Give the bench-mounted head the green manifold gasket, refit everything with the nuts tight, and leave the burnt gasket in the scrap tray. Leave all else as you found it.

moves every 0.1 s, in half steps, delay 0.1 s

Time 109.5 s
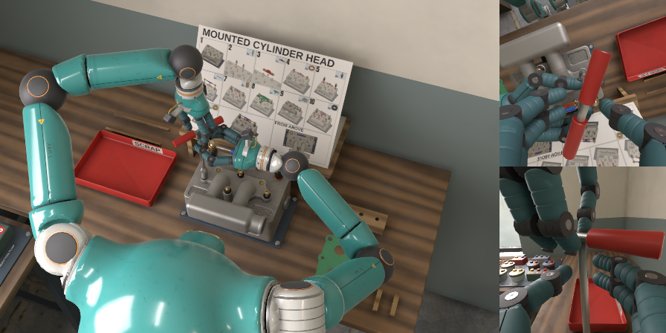C555 R466808486405500532532500595022t500480646i512519647m488519647e564830411 L462794485500600500444500583036t500527645i512474647m488474647e389740467

L500480506500620500500
L502490506501620502500
L502496506501620502500
L502500506500622500500
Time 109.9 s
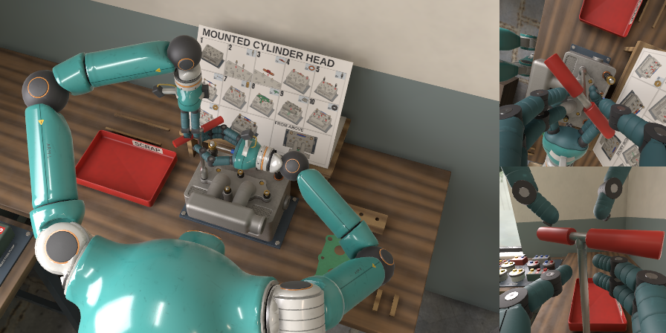C555 R466808486405500532532500595022t500480646i512519647m488519647e564830411 L462791486500600500530500595036t500527645i512474647m488474647e390744469

L503500503500622500500
L505500503500622500500e508516508
L507500502501620502500
L507500502500620500500
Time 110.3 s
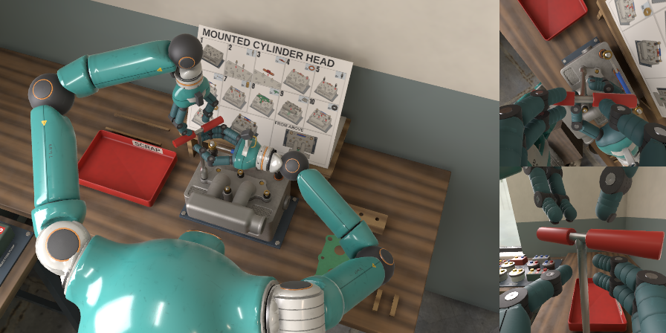C555 R466808486405500532532500595022t500480646i512519647m488519647e564829411 L462790487500600500593500536036t500527645i512474647m488474647e391748471

L506502500498622501500
L506500498500620500500e508512506
L505504496501612502500e501494498
L503526497500572500500
